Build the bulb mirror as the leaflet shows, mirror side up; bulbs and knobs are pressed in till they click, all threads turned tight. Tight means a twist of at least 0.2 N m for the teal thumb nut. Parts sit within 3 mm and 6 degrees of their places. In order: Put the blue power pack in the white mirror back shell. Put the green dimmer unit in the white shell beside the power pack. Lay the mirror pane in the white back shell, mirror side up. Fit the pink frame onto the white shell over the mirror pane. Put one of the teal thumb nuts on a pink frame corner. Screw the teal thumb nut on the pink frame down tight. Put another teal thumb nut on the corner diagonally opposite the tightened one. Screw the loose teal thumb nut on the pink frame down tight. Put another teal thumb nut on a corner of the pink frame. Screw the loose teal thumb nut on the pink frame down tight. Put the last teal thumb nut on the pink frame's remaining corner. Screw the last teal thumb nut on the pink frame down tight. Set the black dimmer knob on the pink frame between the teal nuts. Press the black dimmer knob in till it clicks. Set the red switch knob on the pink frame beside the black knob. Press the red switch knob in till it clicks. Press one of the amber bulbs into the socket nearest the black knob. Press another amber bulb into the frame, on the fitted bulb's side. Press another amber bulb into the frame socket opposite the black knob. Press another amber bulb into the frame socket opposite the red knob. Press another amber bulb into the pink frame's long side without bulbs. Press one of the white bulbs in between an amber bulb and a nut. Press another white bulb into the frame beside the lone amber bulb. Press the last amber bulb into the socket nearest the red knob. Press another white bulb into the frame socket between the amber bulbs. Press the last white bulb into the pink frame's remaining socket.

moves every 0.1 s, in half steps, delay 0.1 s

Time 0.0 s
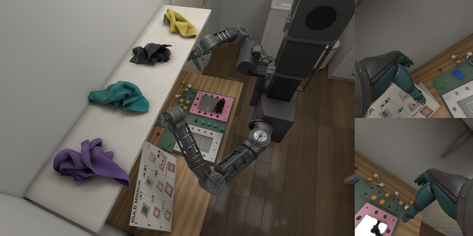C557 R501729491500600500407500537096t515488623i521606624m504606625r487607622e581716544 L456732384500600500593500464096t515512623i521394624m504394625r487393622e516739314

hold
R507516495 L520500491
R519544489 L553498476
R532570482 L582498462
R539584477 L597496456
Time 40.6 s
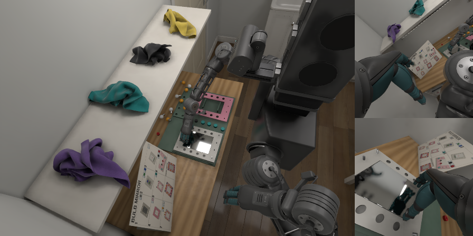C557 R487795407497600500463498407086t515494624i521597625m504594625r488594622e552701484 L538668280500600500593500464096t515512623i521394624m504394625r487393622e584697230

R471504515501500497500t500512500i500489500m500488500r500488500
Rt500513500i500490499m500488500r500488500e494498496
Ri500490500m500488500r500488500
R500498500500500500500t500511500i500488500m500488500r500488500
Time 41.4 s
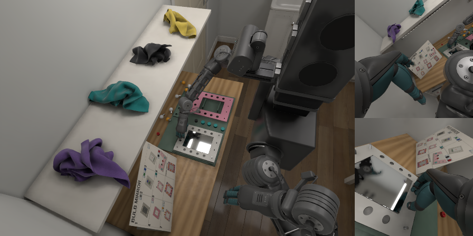C557 R482796409499600500463500407029t515521624i521565626m504563626r488563622e550704481 L538668280500600500593500464096t515512623i521394624m504394625r487393622e584697230

Rt500511500i500494500m500496500r500497500
Rt500509500i500498500m500499500
Rt501503499i500494499m500498499
Rt500503500i500499500m500499500
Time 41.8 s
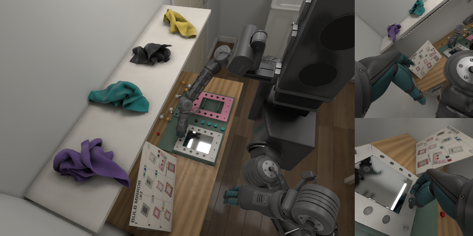C557 R482796409499600500463500407010t515533624i521558626m504558626r488558622e550704481 L538668280500600500593500464096t515512623i521394624m504394625r487393622e584697230

Rt500503499i500498499m500499499
R500502500t501508498i500496498m500498499
R500506500t500501500i500499500m501500500
R500508500t500504499i500498500m500499500
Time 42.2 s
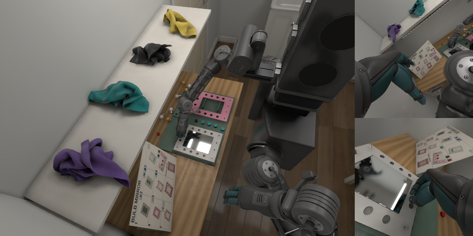C557 R482796409499600500463500407002t516538623i521554624m504556624r488558622e550704481 L538668280500600500593500464096t515512623i521394624m504394625r487393622e584697230

R500510500t501508498i500496499m500498500
R500512500t500499501i500503500m500501500
R500512500i500504501m500502501
R500510500
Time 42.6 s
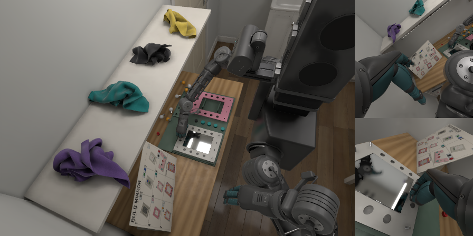C557 R482798409499600500463500407001t516540623i521555624m504556625r488558622e550705480 L538668280500600500593500464096t515512623i521394624m504394625r487393622e584697230

R500508500
R502506499
R504502499
R506500498
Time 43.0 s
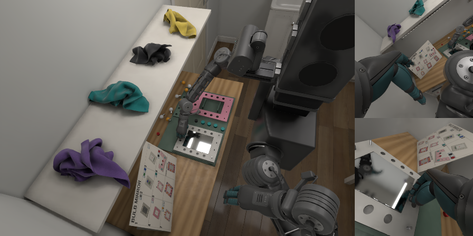C557 R482800409499600500463499407005t515537624i521557625m504557626r488558622e550706480 L538668280500600500593500464096t515512623i521394624m504394625r487393622e584697230

R504500499
hold
R500490500
R502478499
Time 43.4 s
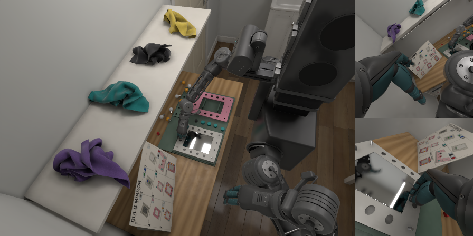C557 R483800409499600500463500407005t515537624i521557625m504557626r488558622e550706480 L538668280500600500593500464096t515512623i521394624m504394625r487393622e584697230

R500470500
R500472500
R500482500
hold
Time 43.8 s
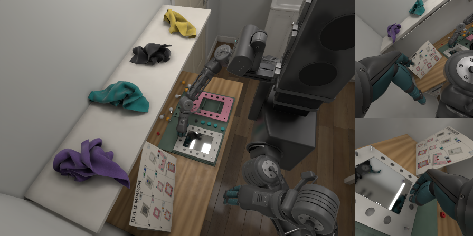C557 R483794409499600500463500407005t515537624i521557625m504557626r488558622e550703482 L538668280500600500593500464096t515512623i521394624m504394625r487393622e584697230

hold
hold
R516492522t500489500i500511500m500510500r500509500e514486516
R534484547t500477500i500520500m500522500r500522500e539476537
R556488580501500497500t500472500i500526500m500527500r500527500e565484551
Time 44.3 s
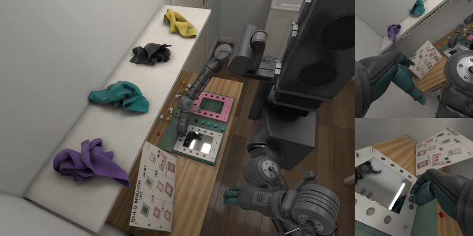C557 R484793410499600500463499407010t515535624i521559625m504559626r488560622e551702483 L538668280500600500593500464096t515512623i521394624m504394625r487393622e584697230

R572500597501498496500i500520500e589494557
R581506607m500510500r500510499e601496555
R582506609501498497500t500496500e602490548
R582506609m500501500e599486539
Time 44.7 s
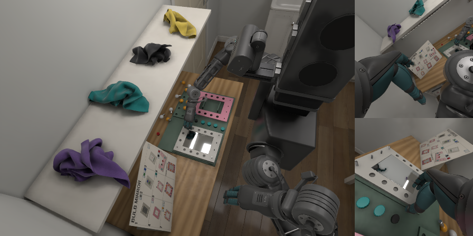C557 R498792429500600500463500407063t515508624i521586626m504586626r488587622e569699495 L538668280500600500593500464096t515512623i521394624m504394625r487393622e584697231

R580506609501498496500
R580504609
R580504609
R582506609501498496500
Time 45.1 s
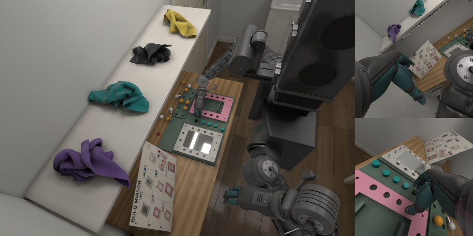C557 R515793452502600501465502406066t515506625i521587626m504587626r488588621e590697501 L538668280500600500593500464096t515512623i521394624m504394625r487393622e584697230

R582506609e576482504
R577504606e562482501
R572504599501500497500
R558504579
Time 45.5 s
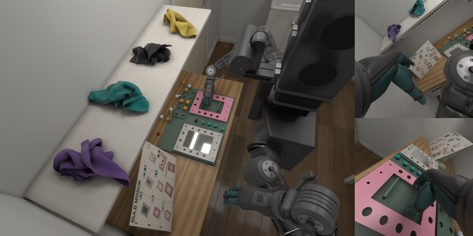C557 R533794475504600501466502406066t515506625i521587626m504587626r488588621e607693503 L538668280500600500593500464096t515512623i521394624m504394625r487393622e584697230

R542504557501498497500
R522502532
hold
R500500500
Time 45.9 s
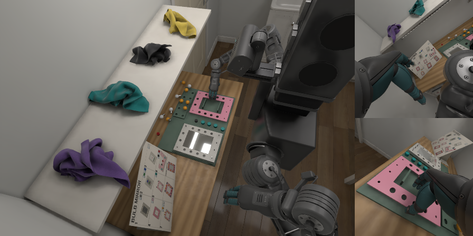C557 R542795488505600502466503406066t515506625i521587626m504587626r488588621e614692502 L538668280500600500593500464096t515512623i521394624m504394625r487393622e584697230

hold
hold
hold
R500520500
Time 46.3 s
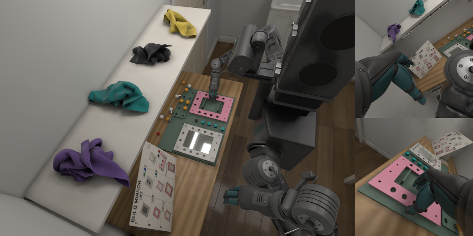C557 R542795488505600502466504406066t515506625i521587626m504587626r488588621e614692502 L538668280500600500593500464096t515512623i521394624m504394625r487393622e584697230

R498538501499502498500
R499542498
R498534501
R500520500
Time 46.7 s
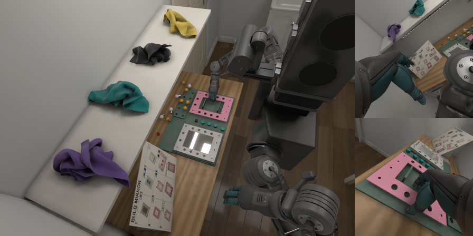C557 R542801488506600501466503406066t515506625i521587626m504587626r488588621e610694502 L538668280500600500593500464096t515512623i521394624m504394625r487393622e584697230

hold
hold
hold
Rt502515500i500487500m500489500r500489500
Rt502521501i502494502m499493503r497492502
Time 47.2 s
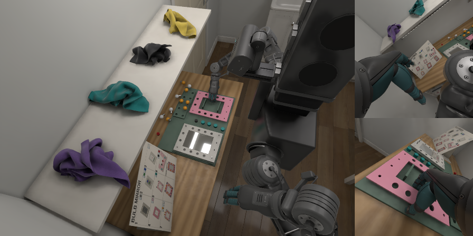C557 R542803488506600502466504406066t515506625i521587626m504587626r488588621e609695502 L538668280500600500593500464096t515512623i521394624m504394625r487393622e584697230

Rt501519501i502494501m499493502r497494503
Rt501519500i502494501m499493502r498493502
Rt501524496i503493501m499493501r500491501
Rt500527495m499493502r501489500
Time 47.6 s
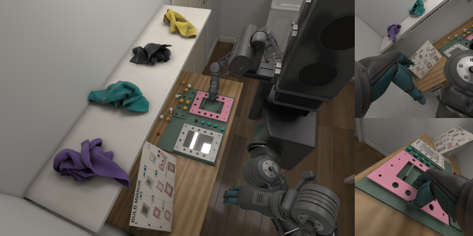C557 R542803488506600502466504406044t517520627i523580627m503580629r485579624e609695502 L538668280500600500593500464096t515512623i521394624m504394625r487393622e584697230

Rt499528495m499491501r501488499
Rt498527495i500493501r501487498
Ri498493500m500490498
Ri498493500m501491498
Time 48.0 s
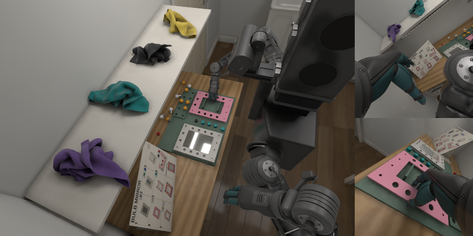C557 R542803488506600502466504406043t517522628i525581629m501579632r484578625e609695502 L538668280500600500593500464096t515512623i521394624m504394625r487393622e584697230

R500504500
hold
R500500500
R500480500
R500458500
R498446501501500502500
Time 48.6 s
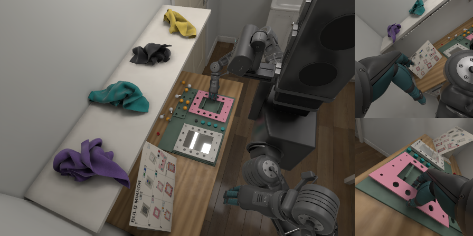C557 R542800488506600502466504406043t518522628i523581629m501579631r484577625e610695502 L538668280500600500593500464096t515512623i521394624m504394625r487393622e584697230

R501448502
R500468500
hold
R499498498
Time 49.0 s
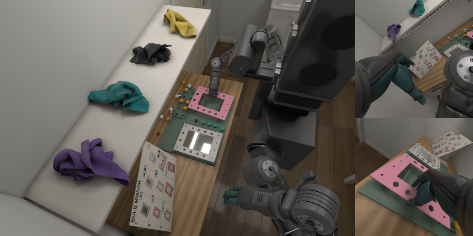C557 R542792488506600503466505406043t518522628i523582629m501579631r484577625e615691502 L538668280500600500593500464096t515512623i521394624m504394625r487393622e584697230

hold
R499498496
R488498472496498499500
R475498443493494498500
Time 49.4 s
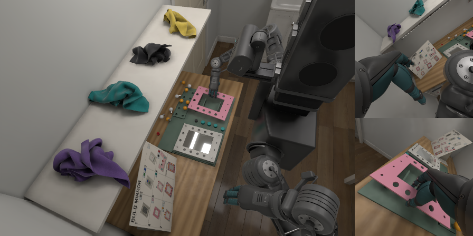C557 R542792488506600503466504406043t518522628i523582629m501579631r484577625e615691502 L538668280500600500593500464096t515512623i521394624m504394625r487393622e584697230

R466500425492492496500e459508504
R466500419492492496500e455506504
R465498415493494498500
R463498409494496500500
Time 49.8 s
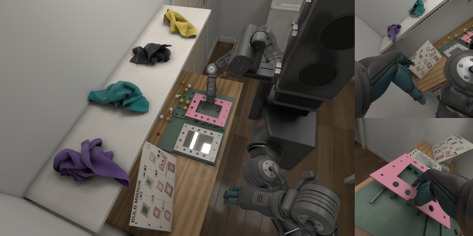C557 R536792474508600499470501404043t518522628i523582629m501579631r484577625e608693503 L538668280500600500593500464096t515512623i521394624m504394625r487393622e584697231

R461498405496498499500
R458496402e444510497
R459496400
R459496400
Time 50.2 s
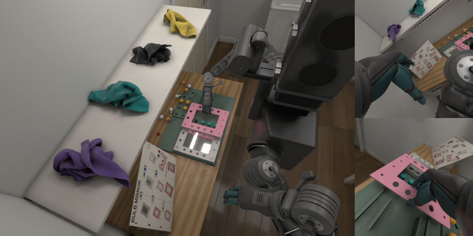C557 R527792451509599497472499404043t518522628i523582629m501579631r484577625e597696502 L538668280500600500593500464096t515512623i521394624m504394625r487393622e584697231

R460498402
R460498402e426512482
R460498402e420506478
R462498407
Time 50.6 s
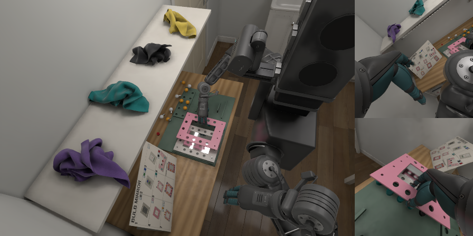C557 R518792430509599496472499404043t518522628i523582629m501579631r484577625e583698500 L538668280500600500593500464096t515512623i521394624m504394625r487393622e584697230

R470504430
R482512456
R493510479
hold
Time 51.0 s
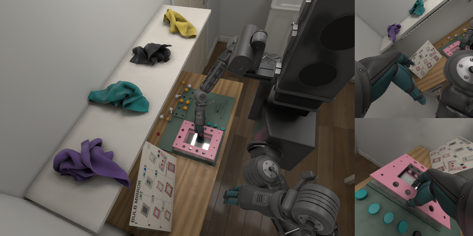C557 R513793417509599496472499404043t518522628i523582629m501579631r484577625e570700495 L538668280500600500593500464096t515512623i521394624m504394625r487393622e584697230

hold
hold
R500500500499498503500
R500502500499496503500
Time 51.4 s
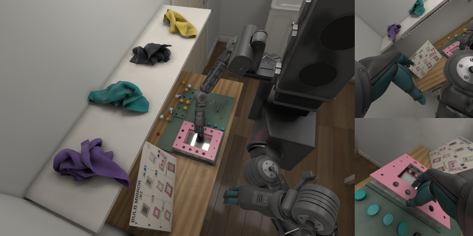C557 R513794417509600496472499404043t518522628i523582629m501579631r484577625e569701494 L538668280500600500593500464096t515512623i521394624m504394625r487393622e584697230

R501504502
R500504500
R500504500
R500504500
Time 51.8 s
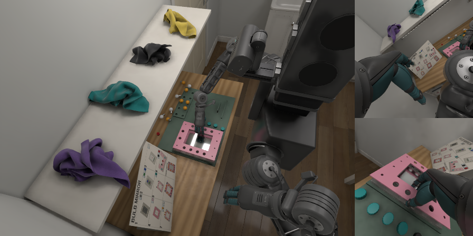C557 R513795417508600496474499403043t518522628i523582629m501579631r484577625e569702494 L538668280500600500593500464096t515512623i521394624m504394625r487393622e584697230

R500504500
R500504500
R498506501
R500506500
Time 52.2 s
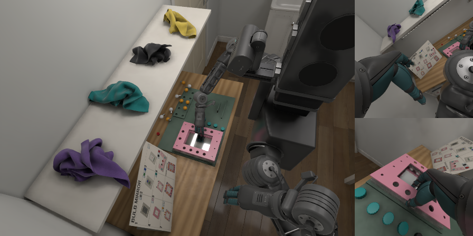C557 R513796417508600496474499403043t518522628i523582629m501579631r484577625e569702494 L538668280500600500593500464096t515512623i521394624m504394625r487393622e584697230

R500506500
R500506500
R500504500
hold
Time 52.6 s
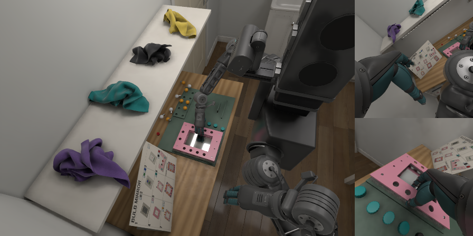C557 R513798417508600496474499403043t518522628i523582629m501579631r484577625e569703493 L538668280500600500593500464096t515512623i521394624m504394625r487393622e584697230

hold
hold
R497498497504500499500
R497500497509500495500
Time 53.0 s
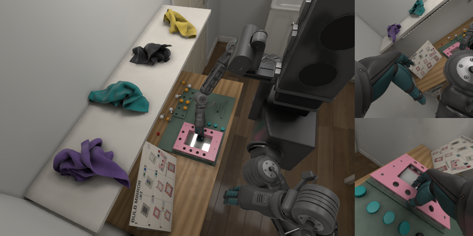C557 R513798417508600497474499403043t518522628i523582629m501579631r484577625e569703493 L538668280500600500593500464096t515512623i521394624m504394625r487393622e584697230

R497500497509500495500
hold
hold
hold
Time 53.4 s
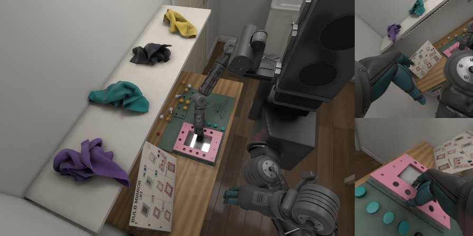C557 R512798417511599502474505404043t518522628i523582629m501579631r484577625e565702492 L538668280500600500593500464096t515512623i521394624m504394625r487393622e584697230

Rt493486498i500509499m499513500r499514500
Rt492480497i500515498m500514500r500515500
Rt492478497i499515498m501512500r503515500
Rt496481496i500506499m502510498r501510498
Ri500497500m502507497r499503499
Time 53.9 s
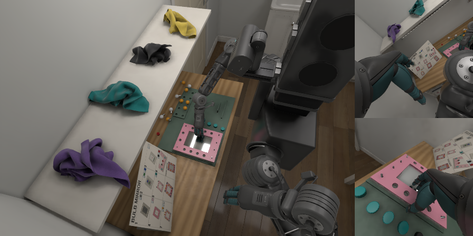C557 R512798417511599501474504404073t511505625i523595627m501591631r484591625e566702492 L538668280500600500593500464096t515512623i521394624m504394625r487393622e584697230

Rt499498499m501504497r499499499
Rt500506501i499499500m500500498r501498499
Rt500509501i498501499m500498498r503500498
Rt500508501i498502499m501497499
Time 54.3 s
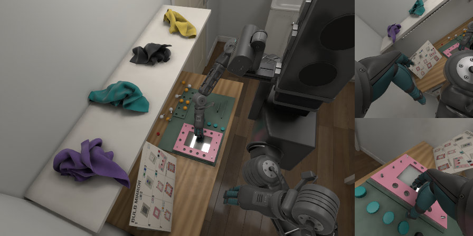C557 R512798417511599501474504404081t509498623i523593627m503596628r484593624e566702492 L538668280500600500593500464096t515512623i521394624m504394625r487393622e584697230

Rt500505500i499502499m501498498r502501499
Rt500503500i500500499
Rt500502500
hold
Rt500499500i500502500m500501500r500499500
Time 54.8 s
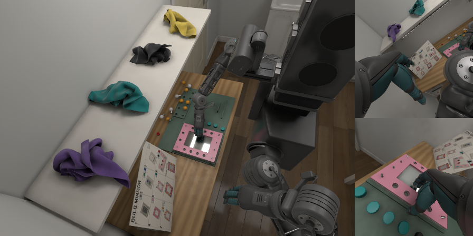C557 R512798417511599501474504404072t510507624i521594626m504593625r487594622e565702492 L538668280500600500593500464096t515512623i521394624m504394625r487393622e584697230

Rt502492500i501506500m501504500r500482497
Rt504486500i502510499m502508500r501458482
Rt505484499i502509499m502511500r502451457
Rt504488499m501509500r503468453
hold
